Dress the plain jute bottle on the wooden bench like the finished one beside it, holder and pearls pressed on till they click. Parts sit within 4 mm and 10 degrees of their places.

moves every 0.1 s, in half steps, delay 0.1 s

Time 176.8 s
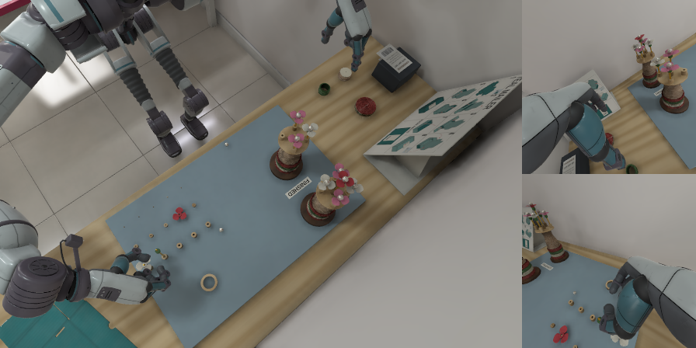C570 R436701263524585547578511439013t524534633i526581635m508554592e309670316 L555665404500600500437500578068t522502654i521382655m509446592e547653532

R591534570474522519500e546476485
R585550566474522519500e558480482
R578568559474522521500
R571578554472522521500
R565588549472522521500
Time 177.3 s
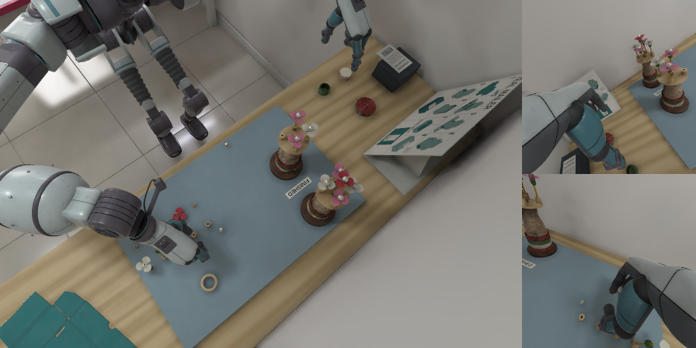C570 R458711279514596522563508423013t524534633i526581635m508554592e321665312 L555665404500600500437500578068t522502654i521382655m509446592e547653532

R560588545474520519500e594506482
R543578533478518516500e582508487
R524560519483514512500e559508492
R509534507
hold
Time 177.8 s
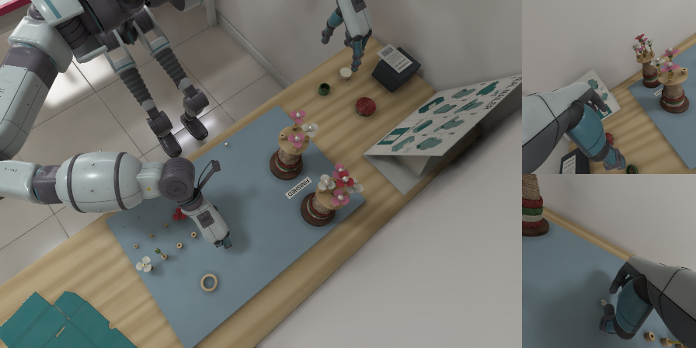C570 R471731288502600501549500413013t524534633i526581635m508554592e340667308 L555665404500600500437500578068t522502654i521382655m509446592e547654531

hold
hold
hold
R500510500
R500518500500500502500
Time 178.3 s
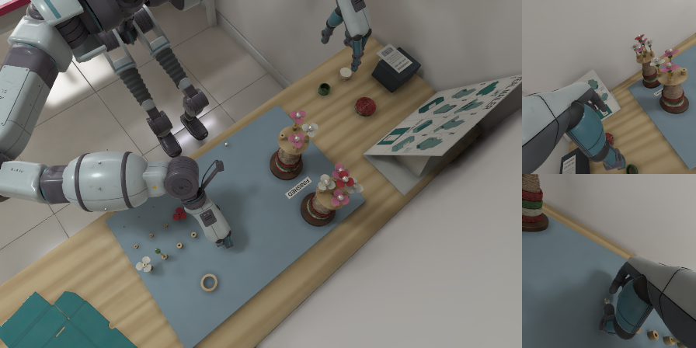C570 R471733289501600500548500412013t524534633i526581635m508554592e342667308 L555665404500600500437500578068t522502654i521382655m509446592e547653532

R500524498
R500518498
R500512500
hold
hold
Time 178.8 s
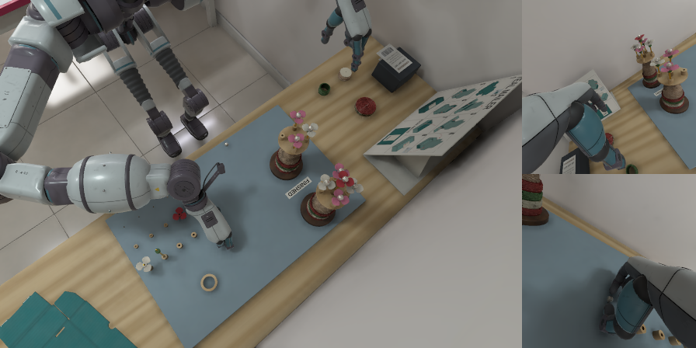C570 R471737288500600500548500412013t524534633i526581635m508554592e342669308 L554665404500600500437500578068t522502654i521382655m509446592e547653532

hold
hold
hold
R500498500t500503500i500497500
Rt500504500i501495500
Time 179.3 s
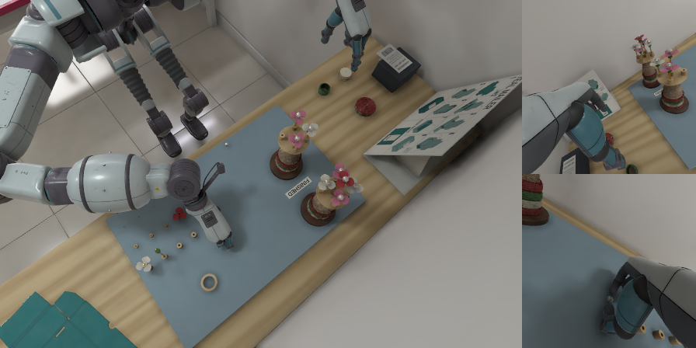C570 R471737288500600500548500412013t524534633i526581635m508554592e342669308 L554665404500600500437500578068t522502654i521382655m509446592e547653532

R500498498t500504500
Rt500503500i501495500
Ri500495500
Rt500502500i500495500
Rt499503500i500495500
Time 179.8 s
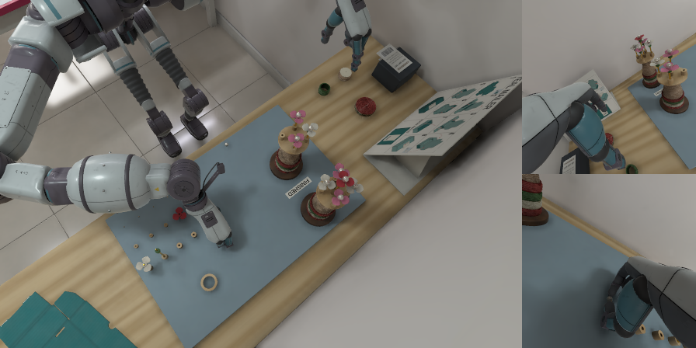C570 R471736288500600500548500412004t524539633i527574635m508554592e342669308 L554665404500600500437500578068t522502654i521382655m509446592e547653532

Rt500504500i501495500
Rt500504500i501495500
Rt500500499i500499500
Rt500501499i500499499m500500499
Rt500502498i500498498m501500496
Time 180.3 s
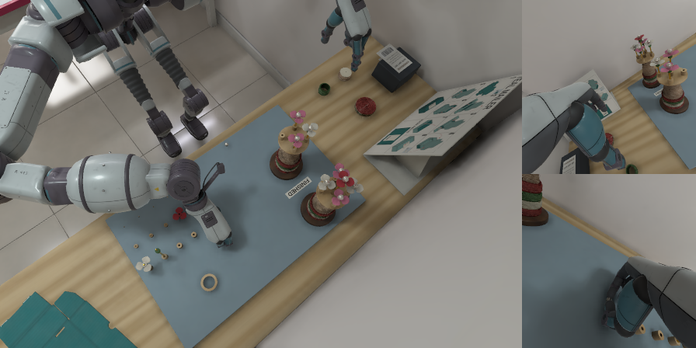C570 R471736288500600500548500412000t524541633i527570636m508554592e342669308 L554665404500600500437500578068t522502654i521382655m509446592e547653532

Rt501504499i501497499
R500498500m500500496
R500492500i500497499m500500496
R500482500m500500496
R490466495m500500497e486478502
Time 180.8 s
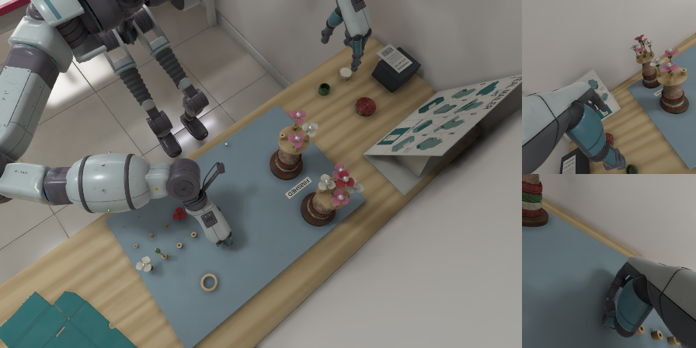C570 R471735288500600500548500412000t524542633i527569636m509554586e342669308 L554665404500600500437500578068t522502654i521382655m509446592e547653532

R477450485m500501498
R453438473
R434438463
R421436453e424480514
R419434451e422476518
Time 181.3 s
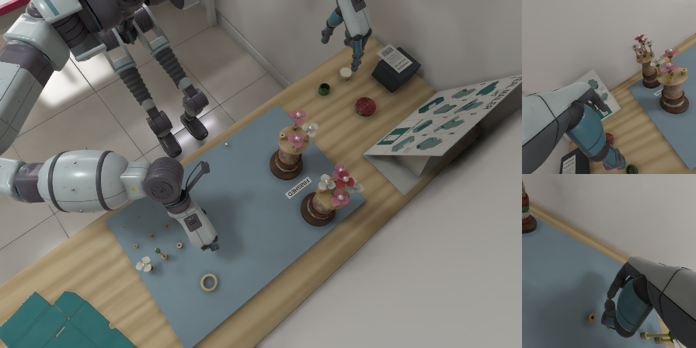C570 R460722282500600500548500412000t524542633i527569636m509555584e333664310 L555665404500600500437500578068t522502654i521382655m509446592e547653532

R421434451
R423432451
R419442451
R417444449
R413458448e433494525 Le500502500
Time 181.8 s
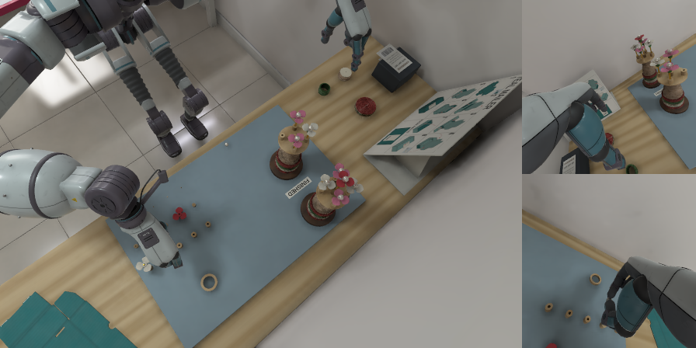C570 R440706270500600500548500413000t524542633i527569636m509555583e315660314 L555665404500600500437500578068t522502654i521382655m509446592e547653532

R411478446e435498527
R417516451
R432546458
R460562476
R485556490
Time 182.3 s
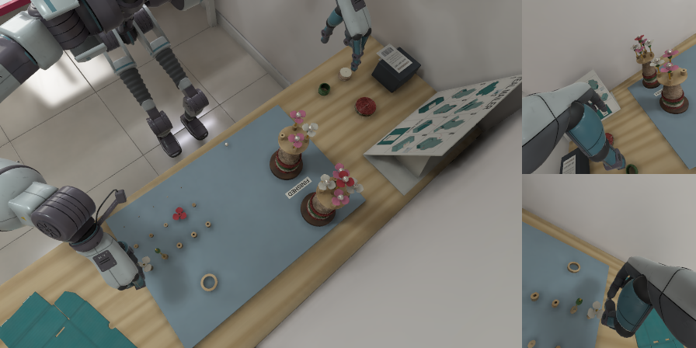C570 R420707258500600500548500413000t524542633i527569636m509555583e300662320 L554665404500600500437500578068t522502654i521382655m509446592e547653532

R500534500
hold
R502500500
hold
hold
R503504508
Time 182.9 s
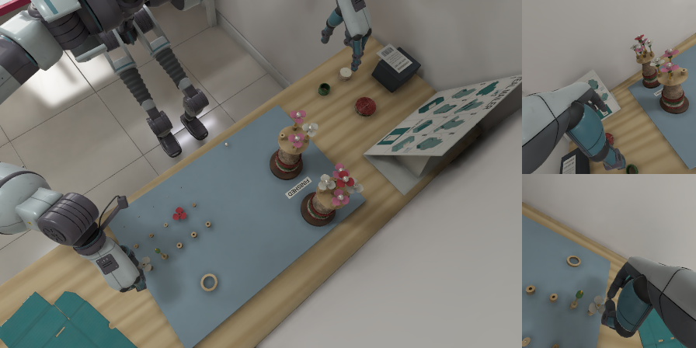C570 R419713258500600500548500412000t524542633i527569636m509555583e298665321 L554665404500600500437500578068t522502654i521382655m509446592e547653532

R506508519
R508510523
R508510519
R505510509
R502510498
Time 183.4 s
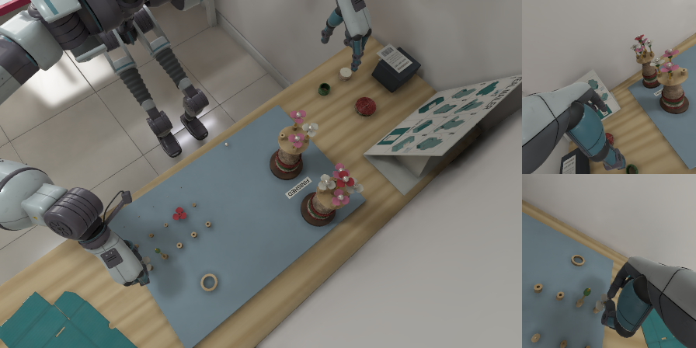C570 R420715261500600500548500412000t524542633i527569636m509555583e298666321 L554665404500600500437500578068t522502654i521382655m509446592e547653532

R499510492
R499510492
R499510494
R501510494500500498500
Re500496500
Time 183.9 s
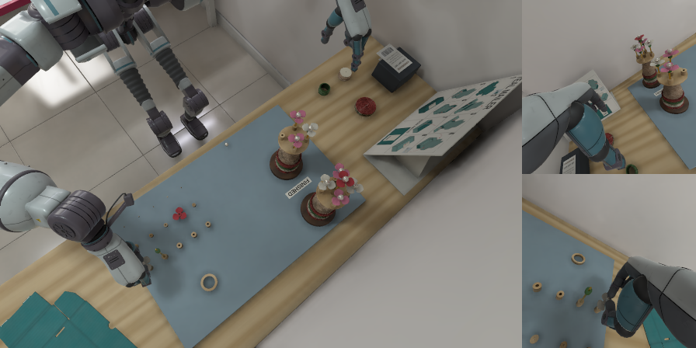C570 R421718260500600500548500412000t524542633i527569636m509555583e298666321 L554665404500600500437500578068t522502654i521382655m509446592e547653532

hold
hold
hold
hold
R498502498
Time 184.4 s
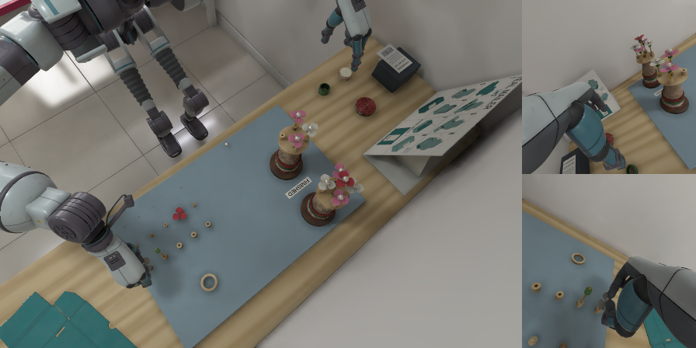C570 R421718260500600500548500412000t524542633i527569636m509555583e298666321 L554665404500600500437500578068t522502654i521382655m509446592e547653532

R497502494
hold
hold
hold
R500508500
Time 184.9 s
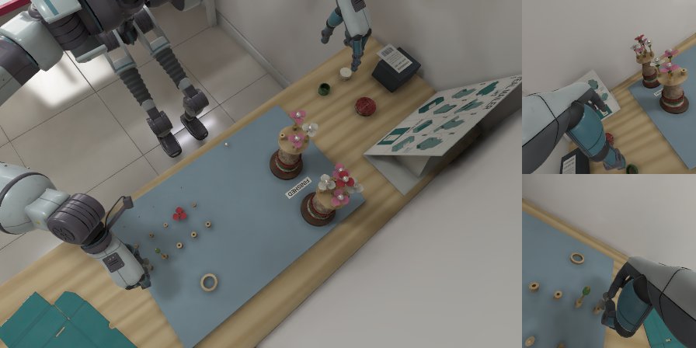C570 R420719259500600500548500412000t524542633i527569636m509555583e298666321 L554665404500600500437500578068t522502654i521382655m509446592e547653532

R500512500
R500516500
R500518500
R500518500t500502500
hold
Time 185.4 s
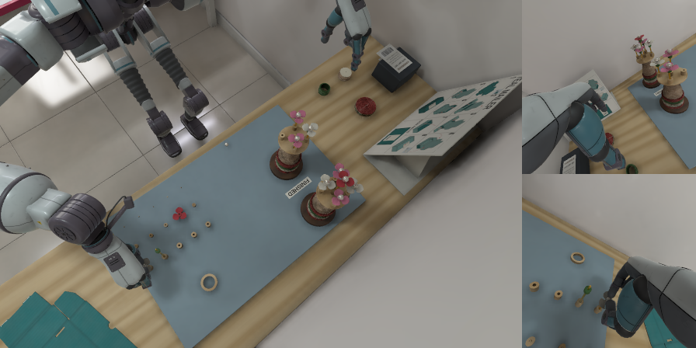C570 R420720259501600499548499412000t524543632i527569635m509555583e298667321 L554665405500600500437500578068t522502654i521382655m509446592e547653532

hold
R498506498
R498494500
R500474500
R502452500
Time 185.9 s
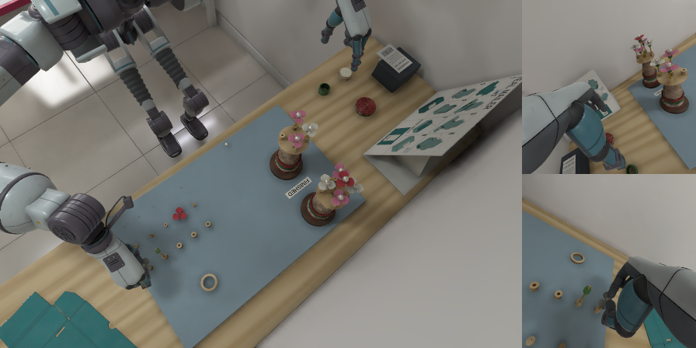C570 R420719259500600500548500412000t524542633i527569636m509555583e298667321 L554665404500600500437500578068t522502654i521382655m509446592e547653532

R504432500500504502500e508474497
R506418503500508500500e515470494
R512402503500514500500e523466492
R517394508500520500500e536464488
R532392518500522502500e550456483
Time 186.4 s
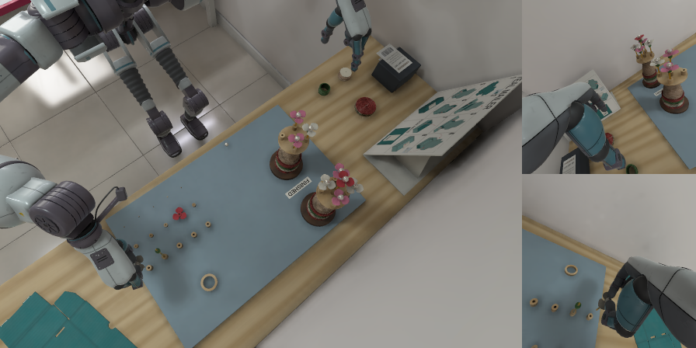C570 R422699260501600500542500409000t524542634i527569636m509555583e300661320 L554665404500600500437500578068t522502654i521382655m509446592e547653532

R547400529500522502500e560448482
R565420545500520502500
R578440559500518502500
R583458569500518502500
R585464572500516502500e588458485
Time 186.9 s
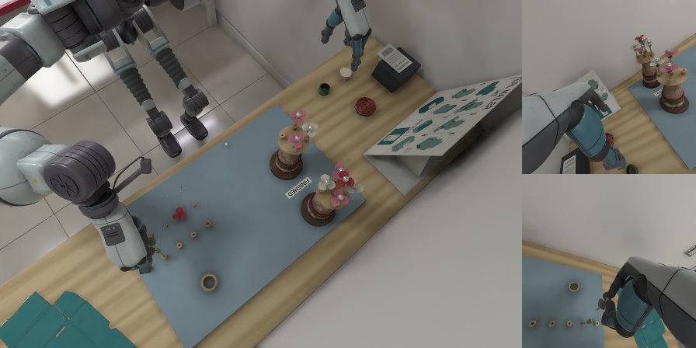C570 R437678270500600500525500403000t524542634i527569636m509555583e316650316 L554665404500600500437500578068t522502654i521382655m509446592e547653532

R582468577500512500500e585454491
R580470581500508500500
R575472585500506500500
R575474585500506502500e585466499
R576474583500506502500e590462504
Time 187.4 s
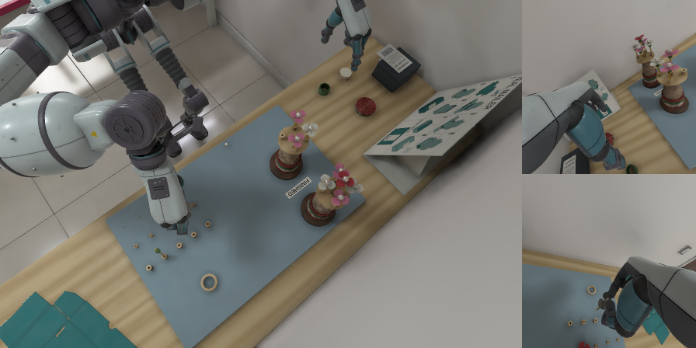C570 R457670290501600500516500401000t524542634i527569636m509555583e337641313 L554665404500600500437500578068t522502654i521382655m509446592e547653532

R578474583500508502500e590462508
R579476583500508500500e595462512
R580480581500510500500e601464517
R582480581500512500500e606468522
R582484581500514500500e608468528
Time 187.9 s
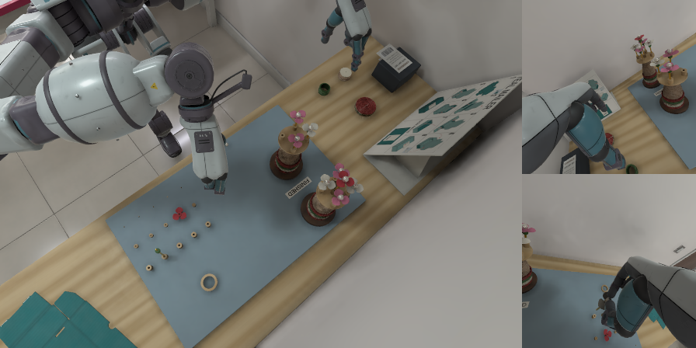C570 R477664311500600500509500400000t524542634i527569636m509555583e361631315 L554665404500600500437500578068t522502654i521382655m509446592e547653532

R584484580500516500500e613470534
R584484578500516500500e610466542
R586486578500516500500e605450556
R586484578500516500500e602448563
R584484580498516498500e606464564
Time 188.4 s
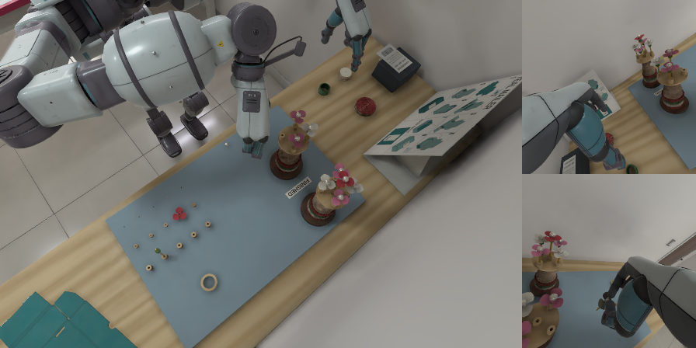C570 R499661331500600500495500400000t524542634i527569636m509555583e388622325 L554665404500600500437500578068t522502654i521382655m509446592e547653532

R580490575498514498500e598482559
R558510555498510500500
R535528530500506500500
R513526509
R502510500
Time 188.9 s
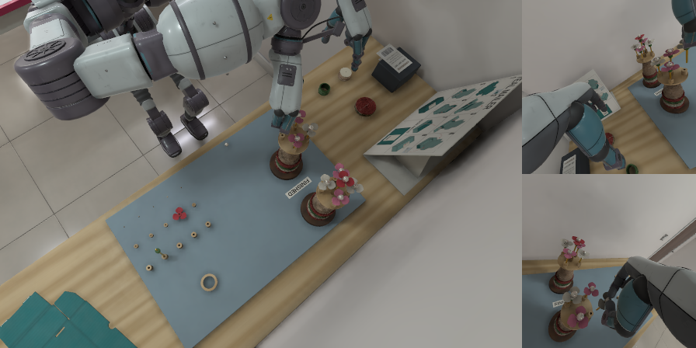C570 R514662346500600500485500401000t524542634i527569636m509555583e409618337 L555665404500600500437500578068t522502654i521382655m509446592e547653532

hold
hold
hold
hold
hold
